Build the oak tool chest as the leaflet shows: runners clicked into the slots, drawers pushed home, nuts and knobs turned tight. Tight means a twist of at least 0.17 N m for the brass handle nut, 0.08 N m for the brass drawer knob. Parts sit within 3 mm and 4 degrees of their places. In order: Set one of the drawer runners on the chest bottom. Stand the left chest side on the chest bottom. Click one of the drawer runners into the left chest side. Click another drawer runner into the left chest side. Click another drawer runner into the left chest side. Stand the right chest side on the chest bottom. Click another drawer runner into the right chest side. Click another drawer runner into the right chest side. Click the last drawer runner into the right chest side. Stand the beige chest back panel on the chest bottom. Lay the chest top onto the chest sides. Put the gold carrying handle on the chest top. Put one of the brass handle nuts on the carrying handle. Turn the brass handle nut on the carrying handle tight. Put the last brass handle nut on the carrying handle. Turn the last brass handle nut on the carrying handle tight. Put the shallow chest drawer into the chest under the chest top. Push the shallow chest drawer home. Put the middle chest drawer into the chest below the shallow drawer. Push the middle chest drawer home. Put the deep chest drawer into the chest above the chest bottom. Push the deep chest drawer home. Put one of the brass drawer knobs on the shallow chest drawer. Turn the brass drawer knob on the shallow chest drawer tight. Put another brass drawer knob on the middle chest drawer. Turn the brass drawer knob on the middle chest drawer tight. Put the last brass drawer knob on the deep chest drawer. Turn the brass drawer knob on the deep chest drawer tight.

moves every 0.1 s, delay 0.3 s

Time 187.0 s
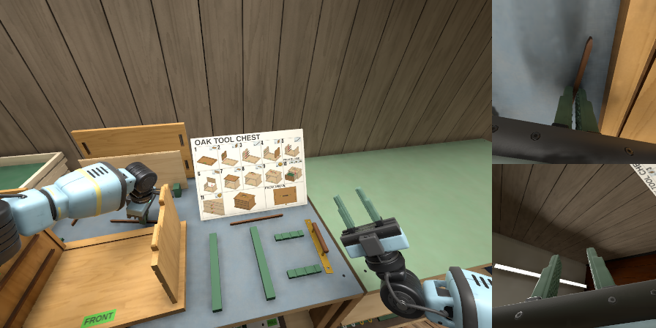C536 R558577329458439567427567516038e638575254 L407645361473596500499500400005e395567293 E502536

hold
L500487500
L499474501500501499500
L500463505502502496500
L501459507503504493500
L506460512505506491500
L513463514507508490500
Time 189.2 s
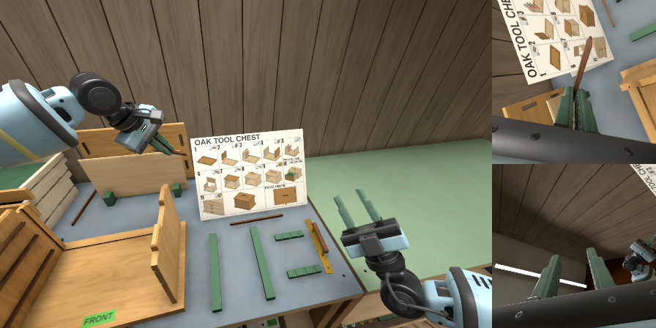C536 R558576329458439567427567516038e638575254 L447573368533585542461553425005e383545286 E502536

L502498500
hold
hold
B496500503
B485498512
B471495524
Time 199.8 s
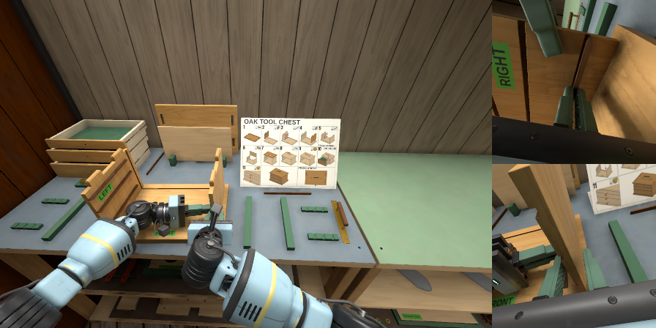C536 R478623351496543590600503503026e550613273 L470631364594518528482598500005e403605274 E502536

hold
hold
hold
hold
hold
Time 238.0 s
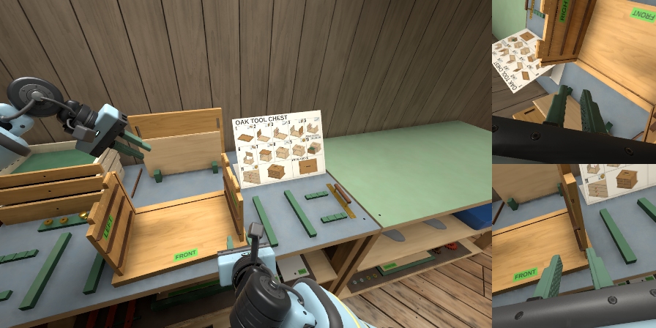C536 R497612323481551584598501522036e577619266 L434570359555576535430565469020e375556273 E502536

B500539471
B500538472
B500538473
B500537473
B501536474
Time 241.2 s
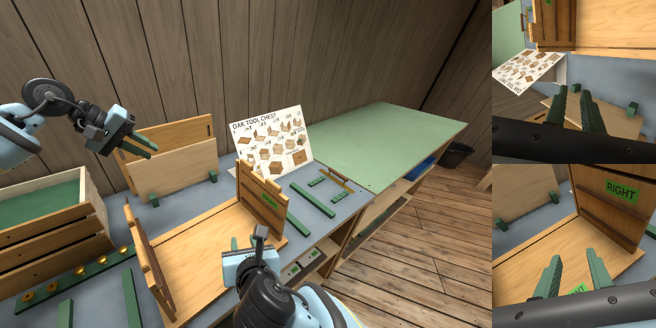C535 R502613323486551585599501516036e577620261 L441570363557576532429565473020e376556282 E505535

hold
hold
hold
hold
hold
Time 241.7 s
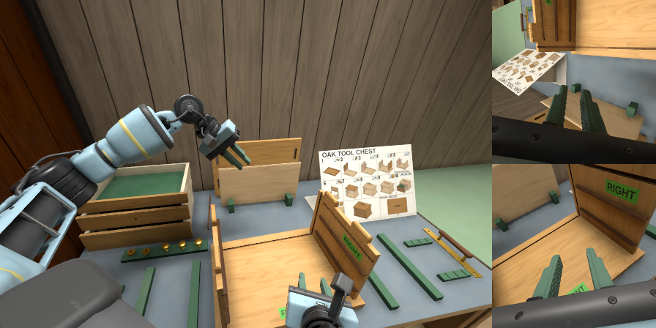C530 R542615314522551583596501474036e584622226 L503572376565576505424565506020e410558329 E530530

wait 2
L495510505500499504500
L491521510501497509500
L489530516501496513500
L488535521502496515500
L486537523502495516500
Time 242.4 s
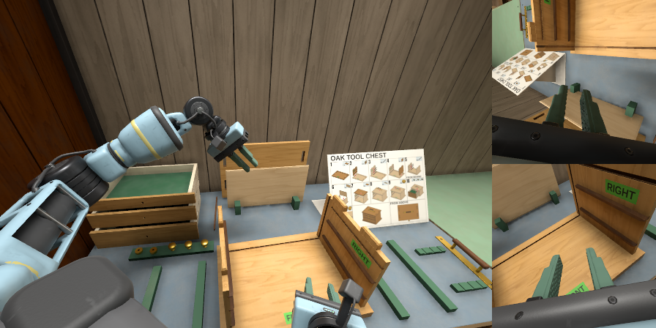C529 R543615313524550583596501472036e584622225 L505574377563577504423563507020e412558331 E531529

L484537522502495517500
L480537519503495517500
L475538517504495517500
L470539515504496517500
L467539512504496516500
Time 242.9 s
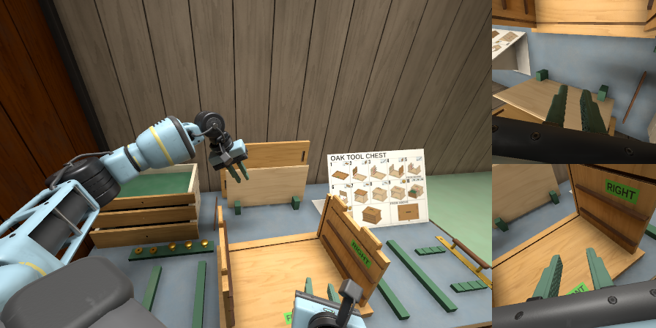C529 R543615313524551583596501472036e584622225 L498593387539591510408539501020e418559333 E531529

L465539509505496516500
L466538507505496516500
L472538507505497515500
L479536508505497513500
L488533507503498509500
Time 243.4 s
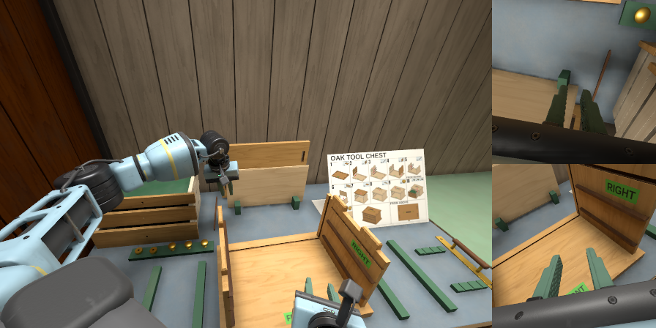C529 R543615313524551583596501472036e584622225 L481614394508598519401509495020e419563333 E531529

L494526506
L498515504
hold
hold
hold
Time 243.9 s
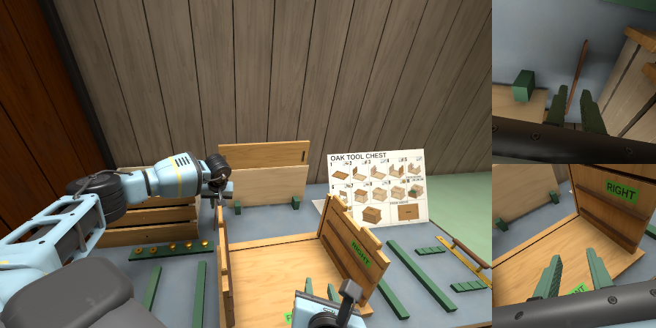C529 R543615313524551583596501472036e584622225 L471632398487596525401489491020e421569333 E531529

L497512503500500500495
L493523505500500500493
L493527506
L496523506
L497521505e507505500
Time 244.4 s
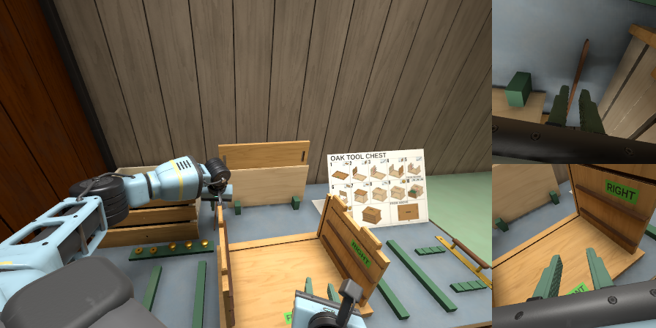C529 R543615313524551583596501472036e584622225 L469637399487596525401489491013e422570333 E531529

L497519504e506504500
L499511503
hold
hold
hold
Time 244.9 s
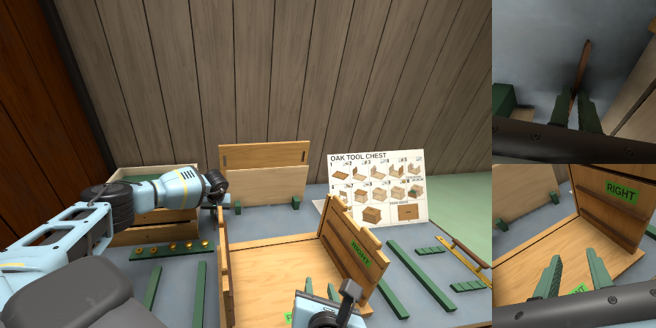C529 R543615313524550583596501472036e584622225 L467649402487596525401489491013e425574333 E531529

L500501501
L500503501
L500505501
L500500500
hold
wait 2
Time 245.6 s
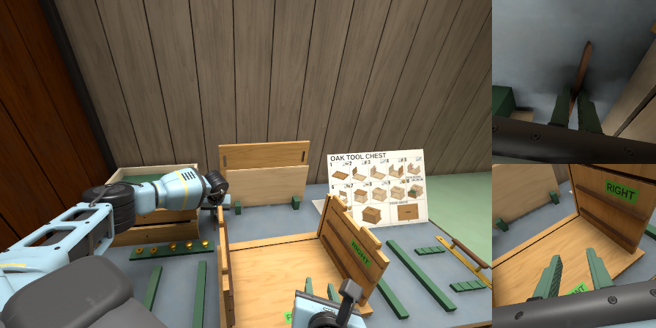C529 R543615313524550583596501472036e584622225 L467649402488596525401490491013e426575333 E531529

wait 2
L500498502
L500497503
L500497502
L500499500
hold
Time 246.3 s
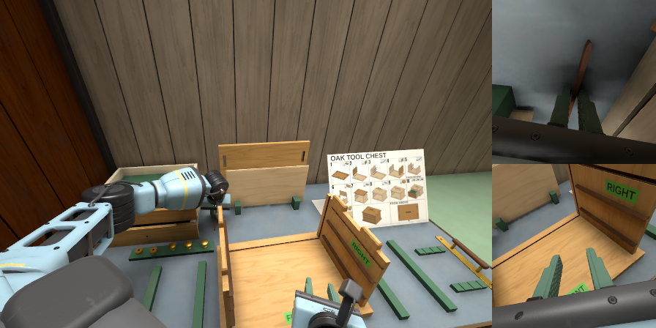C529 R543615313524551583596501472036e584622225 L467648402487596525401489491013e425575333 E531529

hold
L500500500499500499487
hold
L500500500500500500500
hold
hold
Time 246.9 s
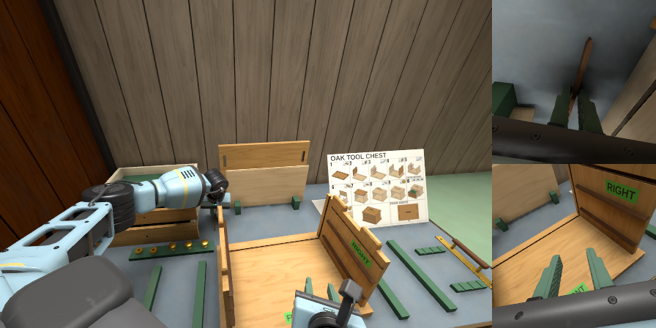C529 R543615313524551583596501472036e584622225 L467648402488596524401490491007e426574333 E531529

hold
L501489496
L502475492
L503462489500499499500
L505456486498498497500
L506453485497497495500
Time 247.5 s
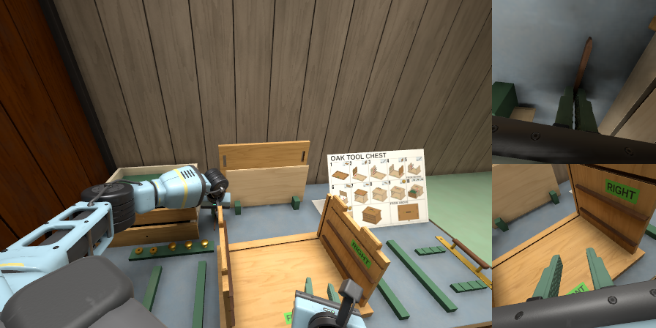C529 R543615313524551583596501472036e584622225 L467646402488596524401490491005e425574333 E531529

L506453485496497493500
L507453486496498493500
L507453486495498493500
L509453486495498492500
L510452487496498491500
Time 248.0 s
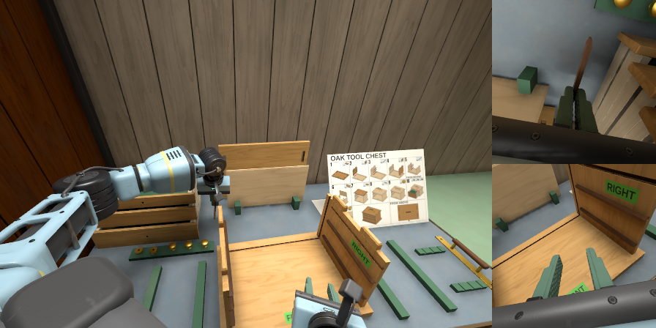C529 R543615313524551583596501472036e584622225 L470623395494598521401497487005e416565332 E531529

L512453488497499491500
L514453488496500490500e498484500
L518455488496501488500
L521457489497502486500
L525467490497505485500
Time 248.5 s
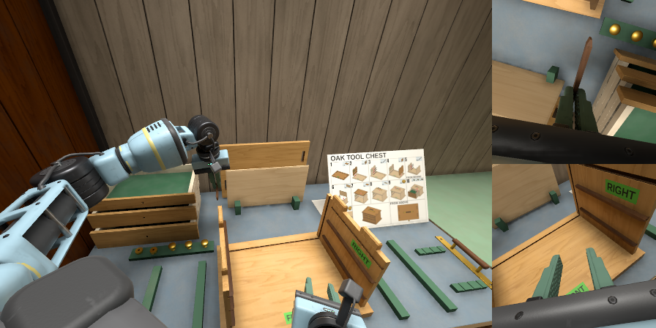C529 R543615313524551583596501472036e584622225 L476597387509598515402512484005e413557331 E531529

L528476493498506485500
L528487495499507485500
L526495497500509485500
L521501498501510486500
L517503499502510487500
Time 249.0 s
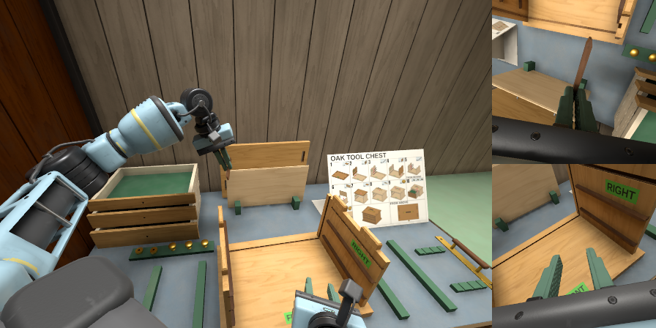C529 R543615313524551583596501472036e584622225 L488577382535593508407536489005e414553332 E531529

L511501500503508489500
L506500500502506492500
L502500499501503496500
L501501499
hold
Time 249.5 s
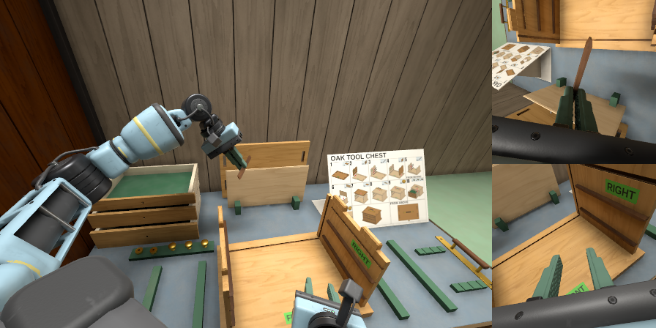C529 R543615313524551583596501472036e584622225 L499576381557582502418557505005e413558332 E531529

hold
hold
B500499501
B500496503
B500494505
B500491506
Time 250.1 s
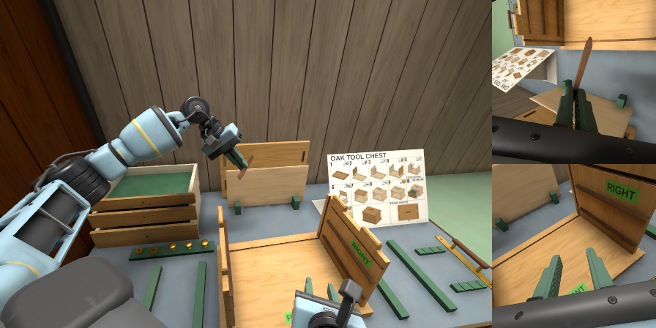C529 R543615313524551583596501472036e584622225 L500576381560580502420560508005e413558331 E531529

B500488508
B500486510
B500484512
B501481513
B501479515
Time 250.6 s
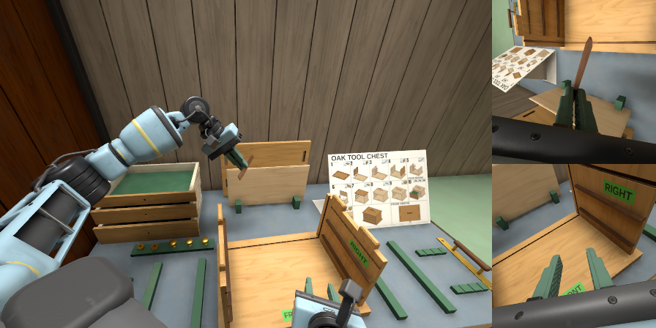C529 R544615313524551583596501472036e583622225 L500576381560580502420560508005e413558332 E531529

B500477517
B500475518
B501473519
B501471521
B501469522
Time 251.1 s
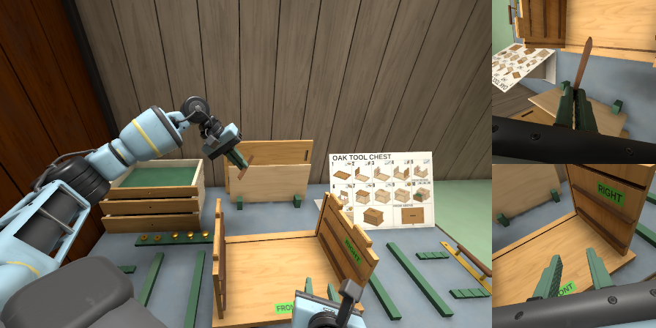C529 R543615313524551583596501472036e583622225 L500576381560580502420560508005e412558333 E531529

B501468523
B501467524
B501465526
B501464526
B501463527
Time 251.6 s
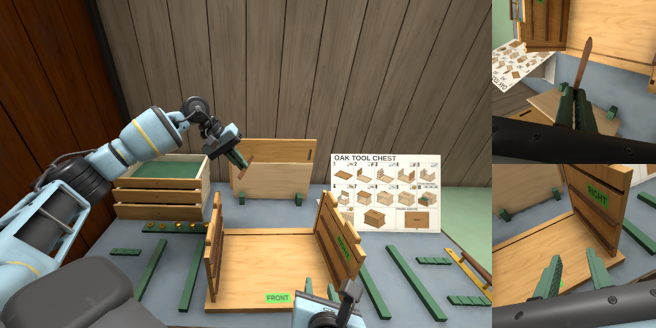C529 R543615313524551583596501472036e582622225 L500576381560580502420560508005e412558333 E531529

B501462527
B501461528
B501460528
B501460528
B501461529
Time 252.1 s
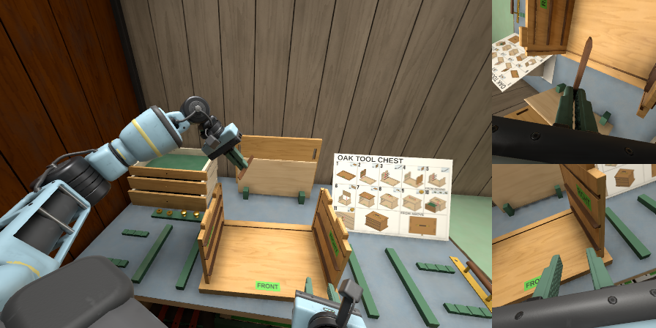C529 R543615313524551583596501472036e582622225 L500576381560580502420560508005e412558333 E531529

B501461529
L499500501 B502461528
B502461528
B501461528
B501461528
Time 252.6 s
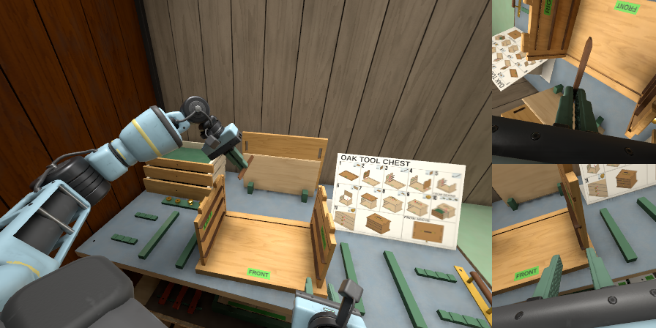C529 R544615313524551583596501472036e582622225 L500576381560580502420560508005e412558333 E531529

B501463527
B501464526
B501465525
B501466524
B501468523
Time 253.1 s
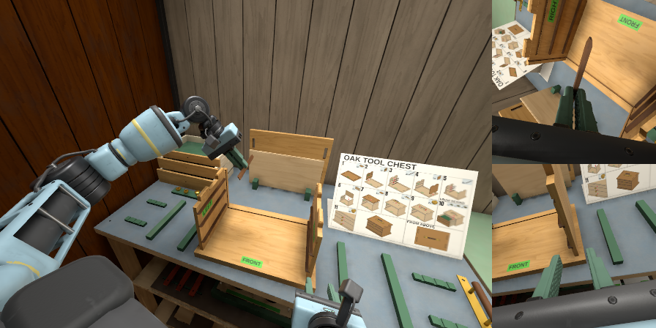C529 R543615313524550583596501472036e582622225 L499576381560580502420560508005e412558333 E531529

B501470522
B500471521
B500473519
B501475518
B501477517
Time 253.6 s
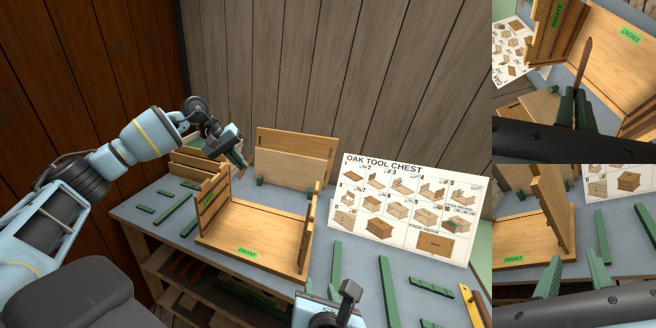C529 R543615313524551583596501472036e583622225 L499576381560580502420560508005e412558333 E531529

B500479515
B500481513
B500484512
B500487510
B500489508
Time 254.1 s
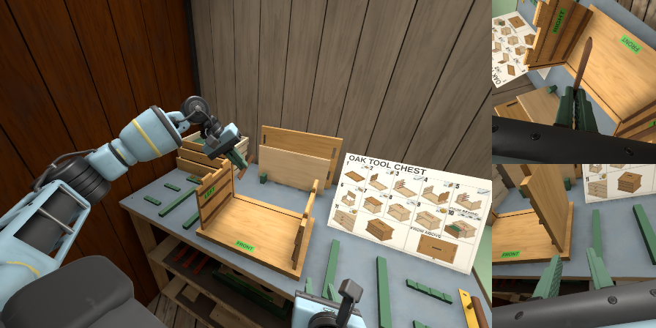C529 R543615313524551583596501472036e583622225 L499576381560580502420560508005e412558332 E531529

B500491506
B500493505
hold
hold
hold
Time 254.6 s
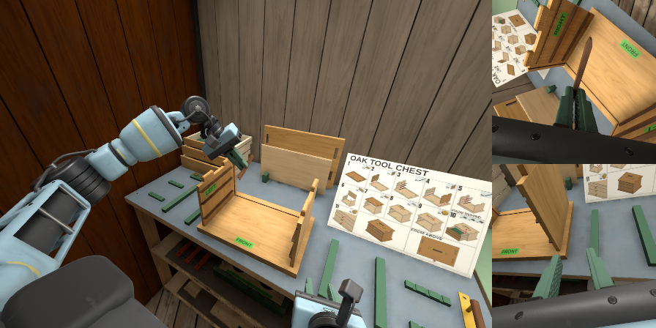C529 R543615313524551583596501472036e583622225 L499576381560580502420560508005e413558332 E531529

hold
hold
R497499510497504500500 L505500498499500496500
R492498522495508500504 L509502496498500491500
R484496534497510499500 L514504493497501487500
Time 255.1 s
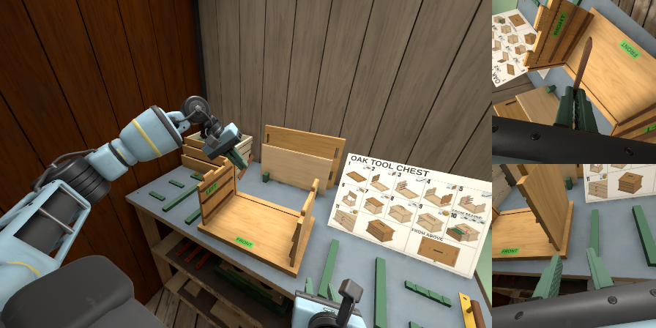C529 R543615313524551583596501472036e584622225 L499576381560580502420560508005e413558331 E531529

R479497540500511498500 L519504490497502485500
R479504538507509497500e469489527 L525506487496502484500
R485512532512506496500 L527509485496502483500
R497515527509503498500 L527514484497503483500
R506512523 L526516484497503484500
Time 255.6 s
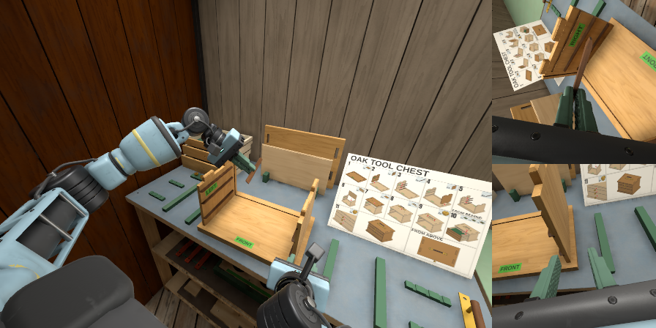C529 R536614328538552577590498457040e569618238 L507577377575566498434575506005e411563330 E531529

R507507514 L525520485496503484500
L523523485496504483500
L520523487497504483500
L517522488498504484500
L514520490497504484500
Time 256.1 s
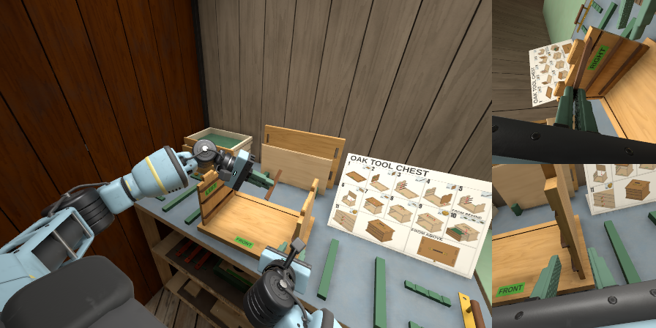C529 R536620340543543580588500453040e564616243 L521587369591540489461592504005e412575327 E531529

L512518492497504484500
L511513494498504485500
L512509497498504487500
L517508499499503492500
L520508501
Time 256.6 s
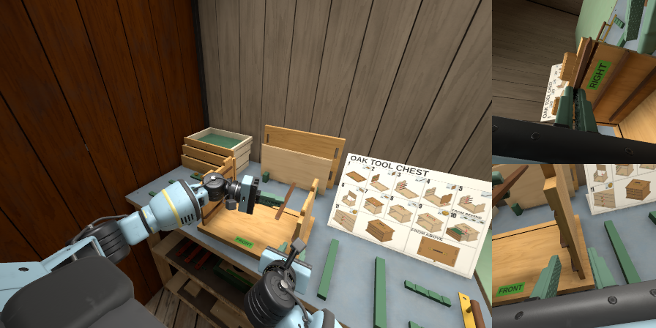C529 R536620340542543580588500453040e564616243 L530598364598510481490600501005e419594322 E531529

L514504501
hold
hold
hold
hold
